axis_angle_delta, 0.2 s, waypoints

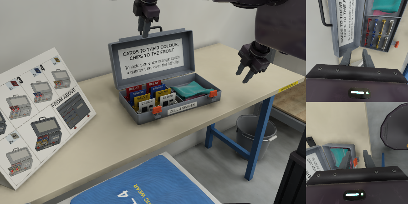R 283 -62 148, 38 -3 -93, -92 6 -38, 35. L 518 250 315, 33 -2 -94, -94 6 -33, 31. Base. Camera -371 738 638, 73 -43 -53, -51 -86 0

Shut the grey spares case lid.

right position: -0.1 0.1 0.0
left position: 2.1 -2.4 1.0; rotation: -0.64 0.44 0.63 0.6; gripper: 2.8
base: 0.0 0.0 0.0
